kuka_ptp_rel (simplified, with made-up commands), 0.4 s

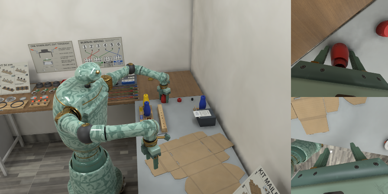R joints 124 37 -108 62 -109 112 -61, 639 -320 181, 1 1 -100, 73 -68 0, 66. L joints 100 82 -97 88 119 -96 -81, 465 541 17, -1 0 -100, 89 -45 -1, 64. Torso joints 210. Base. Camera 941 -1133 1045, -31 81 -49, 94 32 -6

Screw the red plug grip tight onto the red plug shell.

L: PTP_REL {A1 0.17, A2 0.00, A3 0.21, A4 -0.02, A5 0.25, A6 -0.52, A7 0.20}
L: GRIP(41.3)
